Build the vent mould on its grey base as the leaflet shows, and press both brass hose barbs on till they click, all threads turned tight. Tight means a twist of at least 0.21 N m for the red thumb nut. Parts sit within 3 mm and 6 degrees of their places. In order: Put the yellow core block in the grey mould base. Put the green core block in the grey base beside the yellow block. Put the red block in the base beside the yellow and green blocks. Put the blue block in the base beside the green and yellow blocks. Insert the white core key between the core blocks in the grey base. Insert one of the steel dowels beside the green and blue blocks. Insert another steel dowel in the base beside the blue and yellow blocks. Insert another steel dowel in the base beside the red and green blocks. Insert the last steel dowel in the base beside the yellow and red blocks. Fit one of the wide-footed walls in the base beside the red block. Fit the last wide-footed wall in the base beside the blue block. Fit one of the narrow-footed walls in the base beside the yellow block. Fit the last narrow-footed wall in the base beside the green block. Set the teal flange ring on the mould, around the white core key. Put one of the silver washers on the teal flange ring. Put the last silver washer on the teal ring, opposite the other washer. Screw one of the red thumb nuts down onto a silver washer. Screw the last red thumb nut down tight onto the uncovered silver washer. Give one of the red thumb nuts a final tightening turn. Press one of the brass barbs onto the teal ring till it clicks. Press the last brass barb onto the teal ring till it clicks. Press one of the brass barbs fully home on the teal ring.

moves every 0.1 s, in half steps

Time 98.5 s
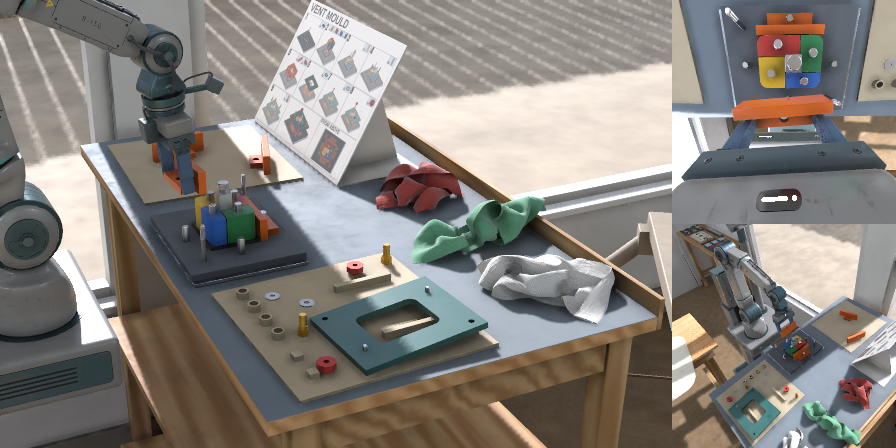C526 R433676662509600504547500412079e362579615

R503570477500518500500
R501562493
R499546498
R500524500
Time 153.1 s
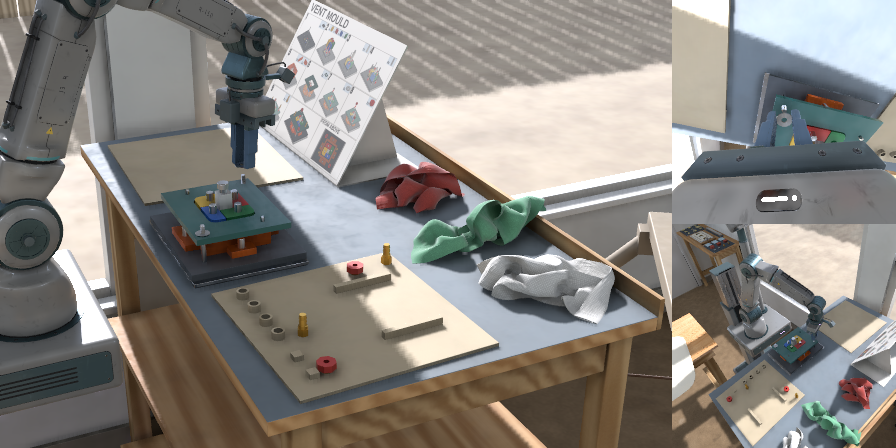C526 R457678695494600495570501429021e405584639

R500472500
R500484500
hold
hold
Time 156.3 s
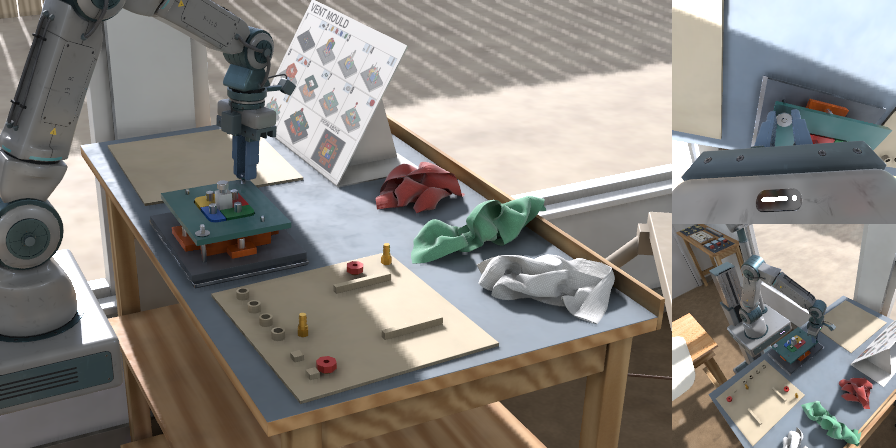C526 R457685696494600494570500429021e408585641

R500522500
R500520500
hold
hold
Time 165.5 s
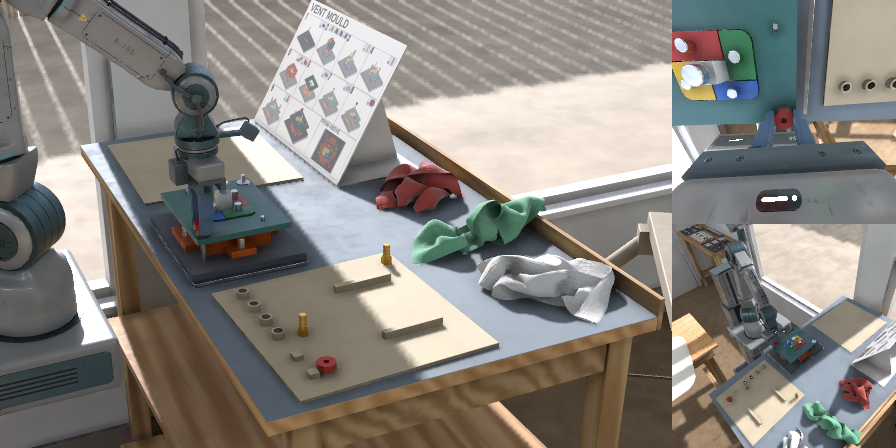C526 R444685642500600500538500407026e372578627

R501506502500620500500
R501506502501620497500
R501506502501620497500
R501506502502620499500e499500513
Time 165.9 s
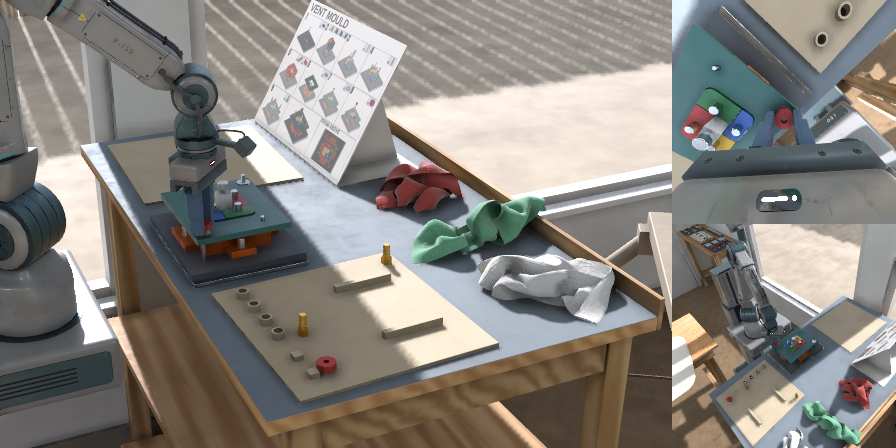C526 R444685642500600500458500409026e372578628

R502506504502620499500
R502506504500622500500
R502504504502622499500
R502504504501620497500
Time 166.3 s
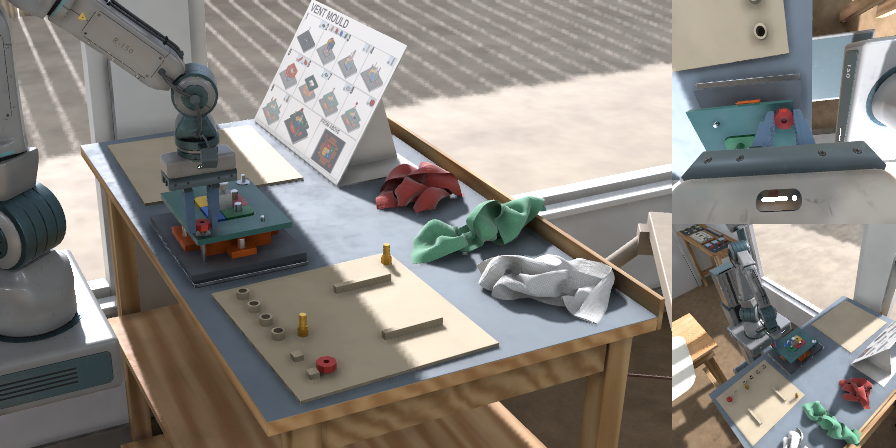C526 R444685642500600500405500469026e372578631

R502504504501620497500e495502519
R502504504501620497500
R502504504501620497500
R502504504501612497500
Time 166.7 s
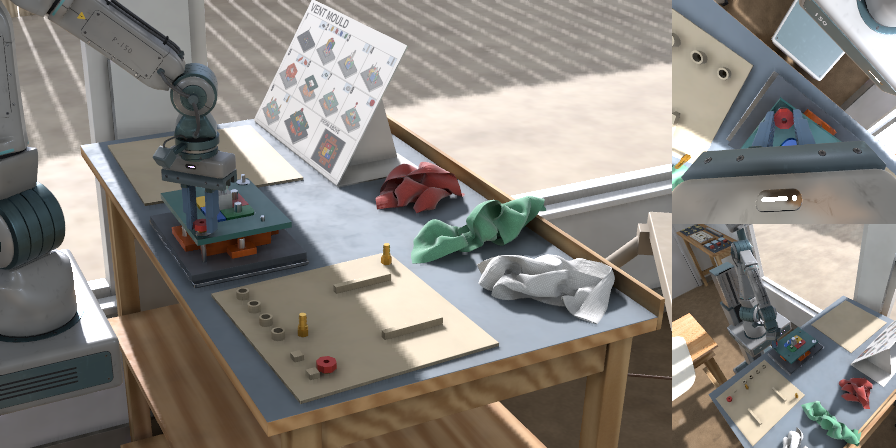C526 R444685642500600500412500547026e371579634

R502504504499576498500
hold
hold
hold
R502504504499500498510
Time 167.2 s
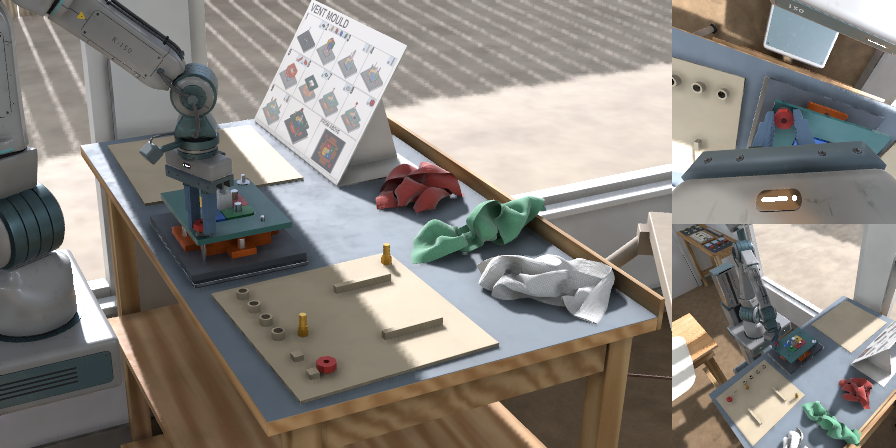C526 R444685642499600500425500566026e371579636

R502504504499500498509
R501504502
hold
R501500497500478500500
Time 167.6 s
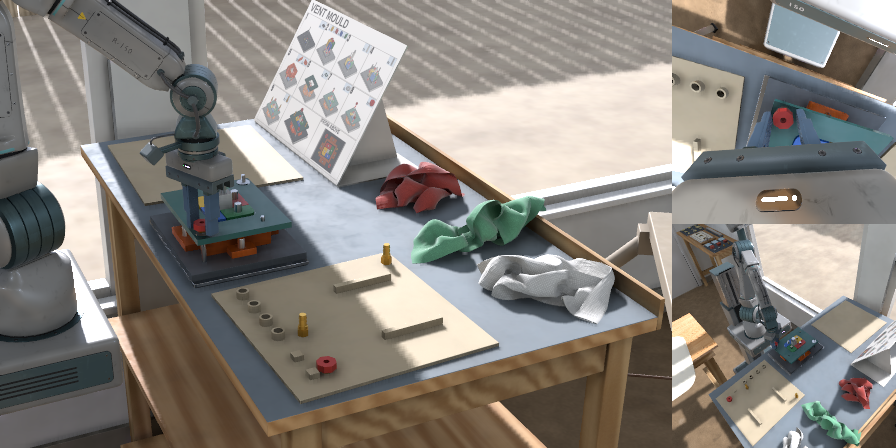C526 R444686643500600500425500566035e371579636

R502500499500436500500
R500500500500402500500
R500500500500388500500
R500500500500386500500
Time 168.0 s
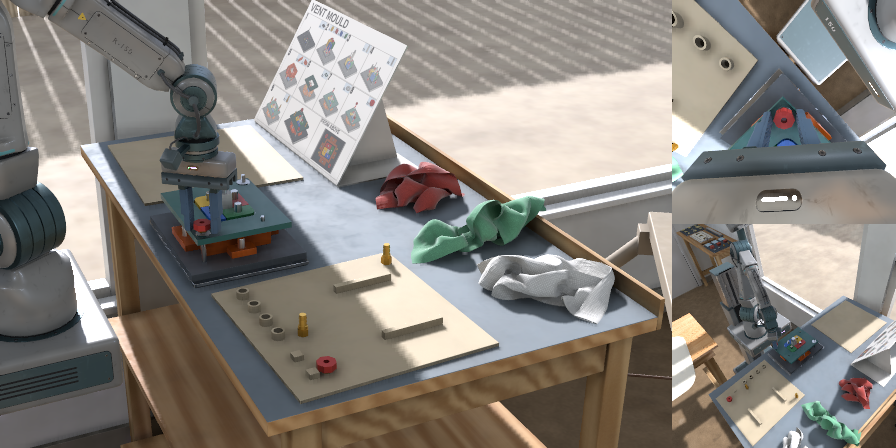C526 R444686643501600500401501516035e371579632

R500500500500386500500e502500490
R500500500498386501500
R498500501498386501500
R500500500499386503500
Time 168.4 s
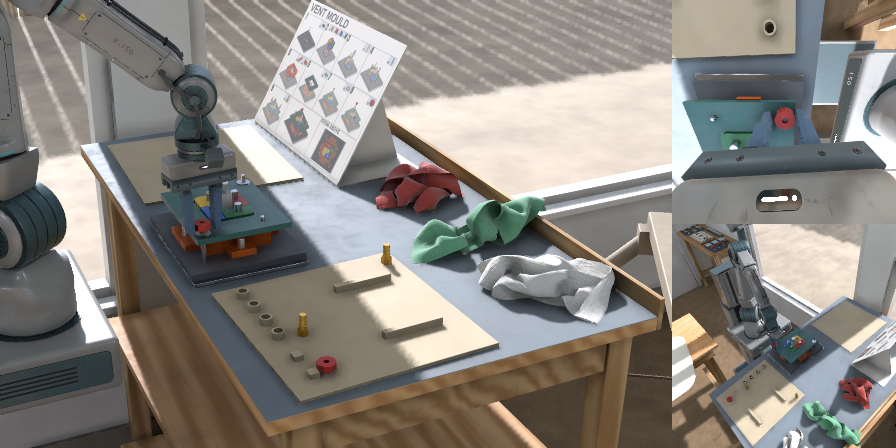C526 R444686643501600500419500441035e372578630

R500500500501386502500
R500500500500386500500
R500500500500386500500
R500500500498386501500
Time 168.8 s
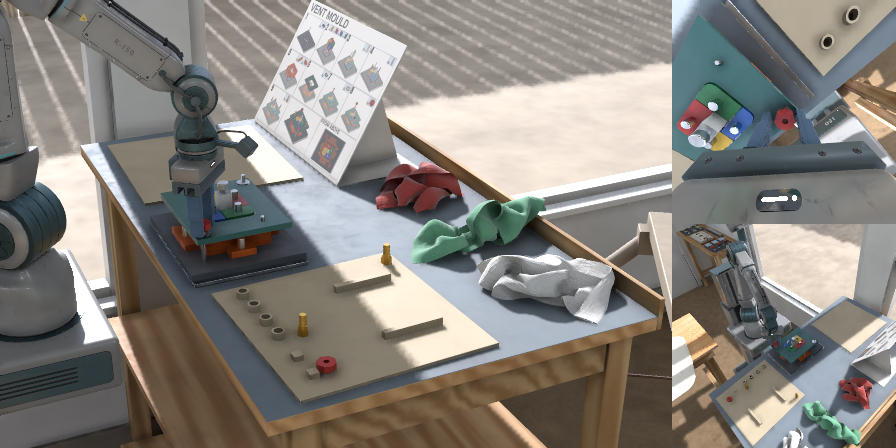C526 R444686643500600500484500401035e373578628

R502500499498386501500
R500500500500386500500
R499500498500386500500
R500500500500386500500
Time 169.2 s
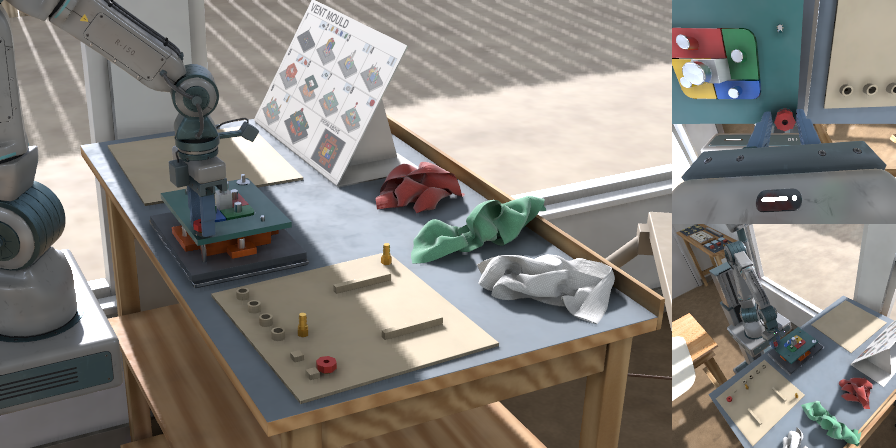C526 R444686643500600500559500419035e373578626

R500500500498386501500
R500500500498386501500e501500502
R500500500498386501500
R500500500500386500500
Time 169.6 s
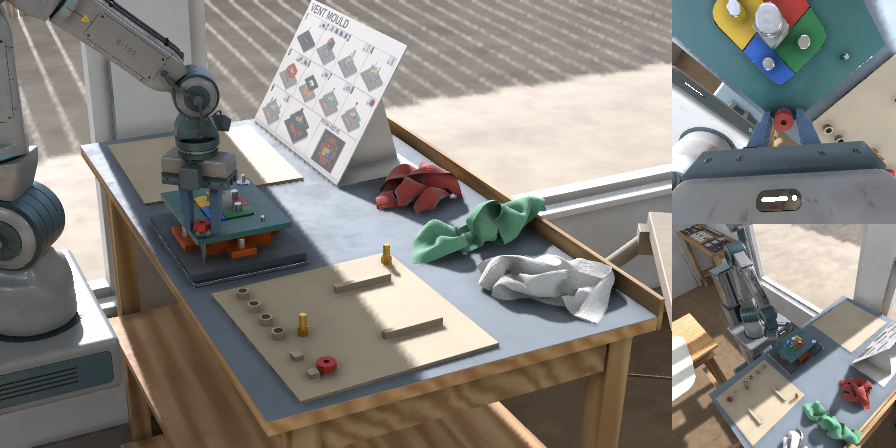C526 R444686643500600499599500484035e373578626

R500500500500386500500
R500500500500386500500
R500500500498386501500
R500500500498386501500
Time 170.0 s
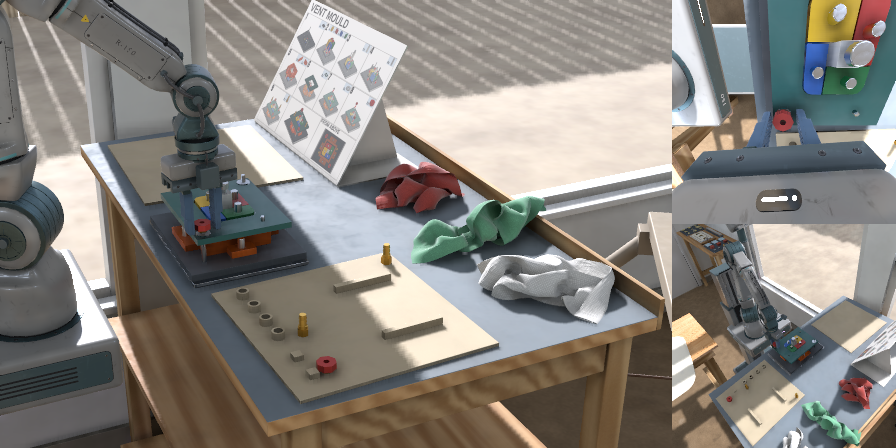C526 R444686643500600500581500559035e374578624

R500500500500386500500
R500500500500386500500
R500500500500386500500
R500500500500408500500
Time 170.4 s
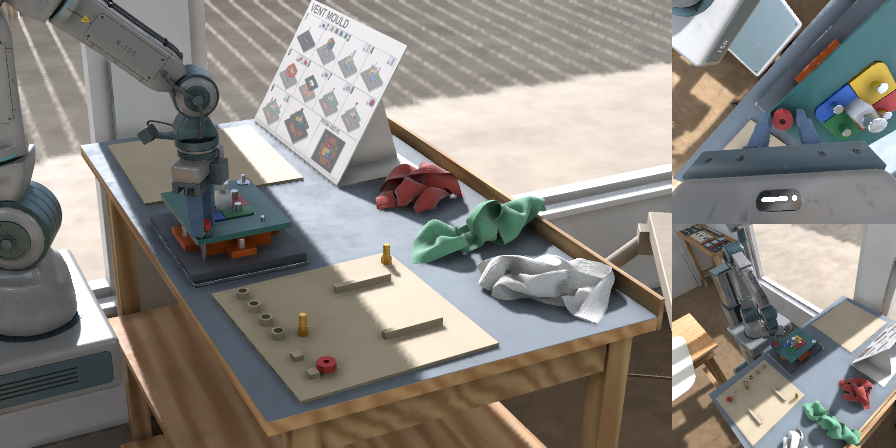C526 R444686643501600500516500599035e374578623

R500500500500450500500
hold
hold
R500498500500502500465
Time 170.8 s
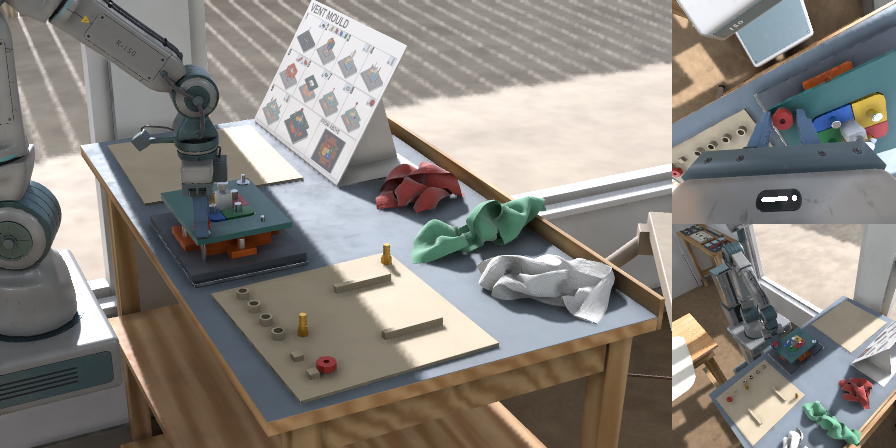C526 R444686643501600500494500600035e374578623

hold
hold
hold
R501500502500522500500
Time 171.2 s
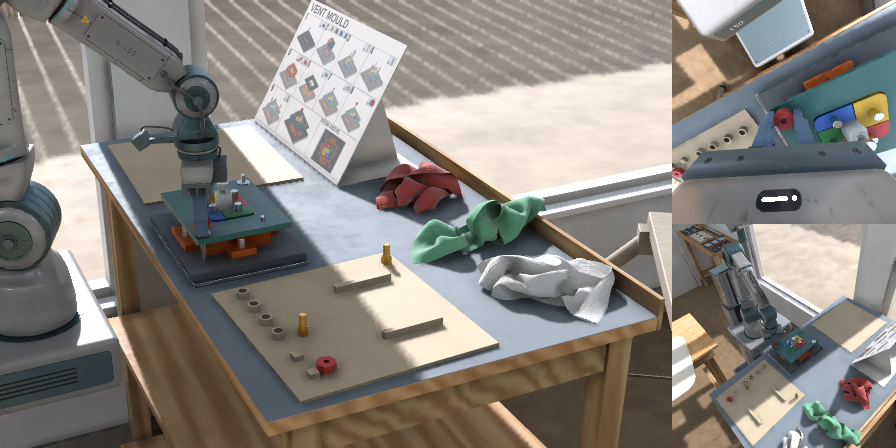C526 R444686642501600499495501600026e374578623

R501500502500564500500
R501500502502600499500
R501498502502614499500
R501498502502616499500
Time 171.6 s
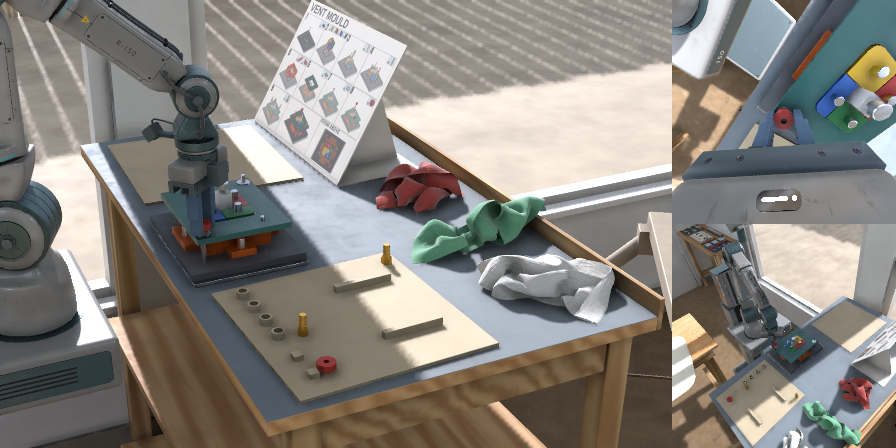C526 R444686642500600499548501588026e374578623

R502498504502616499500e496500511
R502498504502616499500
R502498504502616499500
R502498504502614499500
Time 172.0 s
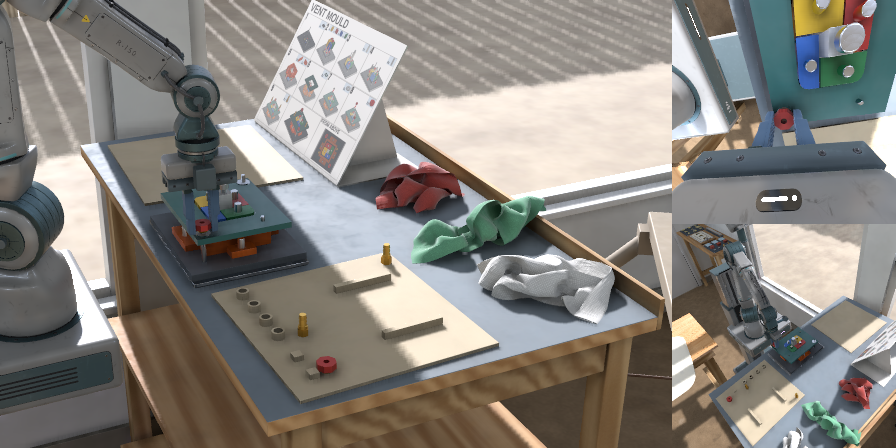C526 R444686642499600499596501527026e374578625

R502498504501614497500
R502498504501614497500
R502498504501616497500
R502498504501616497500
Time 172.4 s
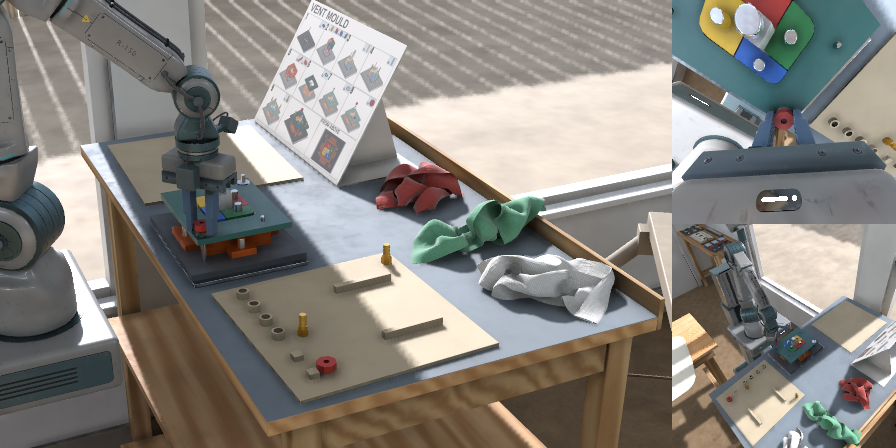C526 R444686642499600500588501452026e374578626

R502498504501616497500
R502498504501616497500
R502498504499616498500
R503498503499614498500e493502514
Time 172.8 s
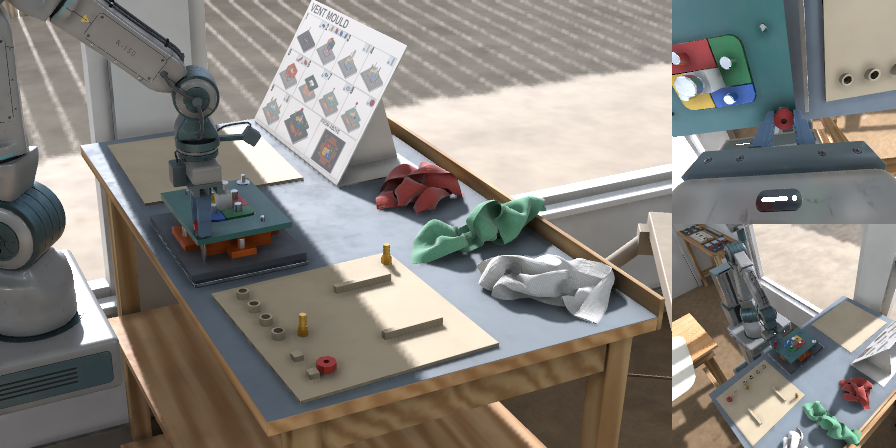C526 R444686642499600500527500404026e373578626

R503498503499614498500
R503498503499616498500
R503498503499616498500
R503498503499616498500
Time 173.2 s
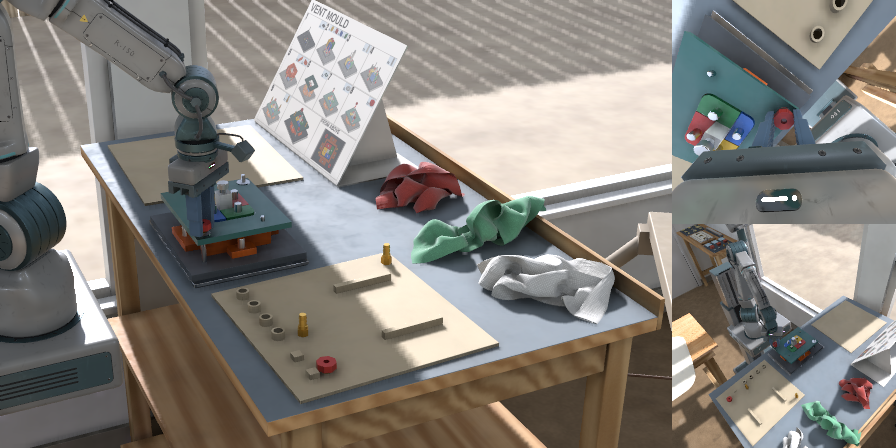C526 R444686642499600500451500413026e373578629

R503498501499614498500
R503498501499614498500
R503498501499616498500
R503498501499616498500e492502521
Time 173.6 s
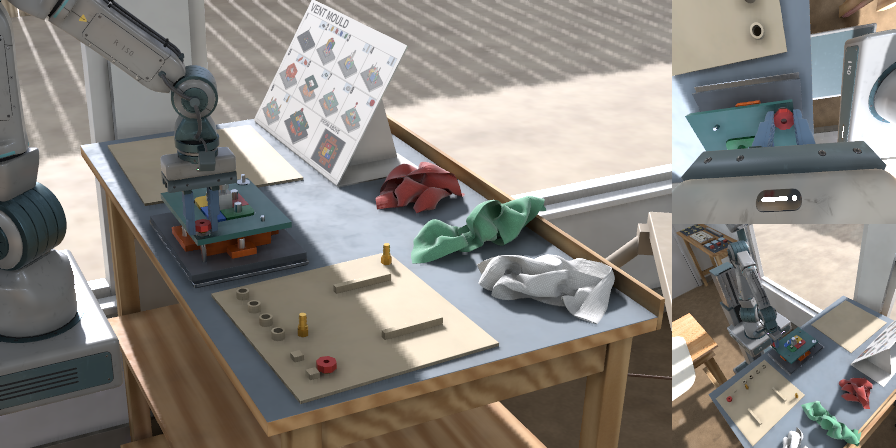C526 R444686642500600501404500472026e372578630

R503498501499616498500
R501498502499614498500
R501498502499614498500
R501498502499592498500
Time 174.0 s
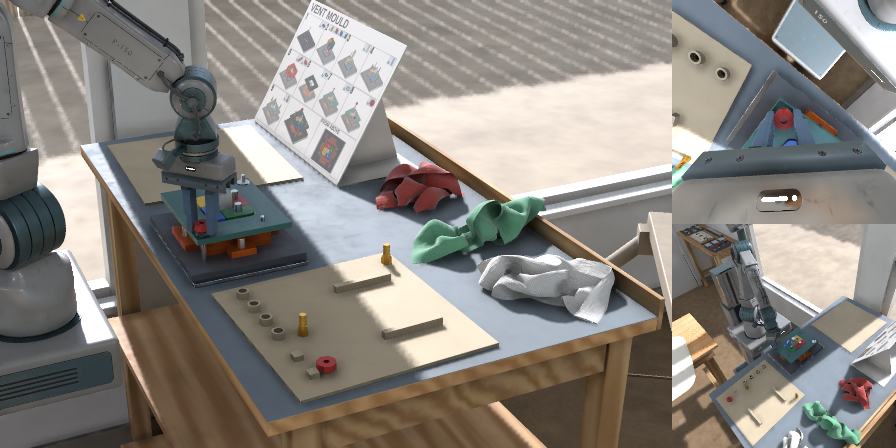C526 R444686642500600500412500548026e371579634

R501498502499550498500
hold
hold
R501498502498500501510
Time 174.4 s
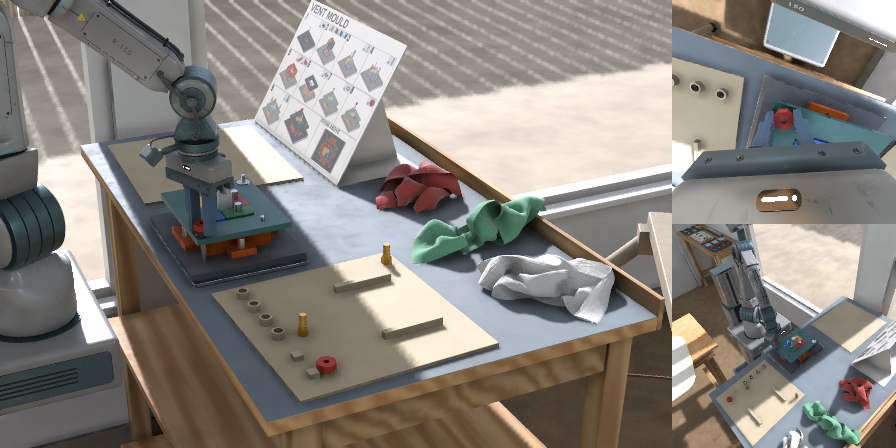C526 R444686642500600500425500566026e371579635

R501498502498500501509
R500498500499500498500
hold
R500500500500492500500
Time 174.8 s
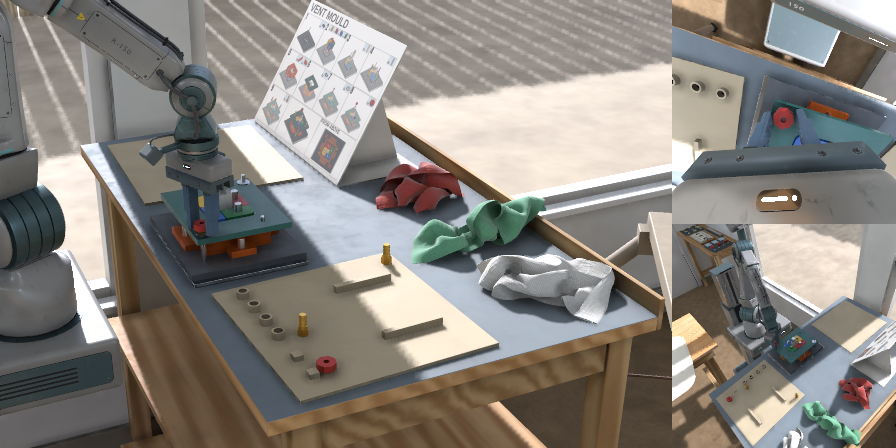C526 R444686643501600500425501567035e370579636

R500500500500456500500
R502500499500416500500
R499500498500392500500
R500500500498386501500
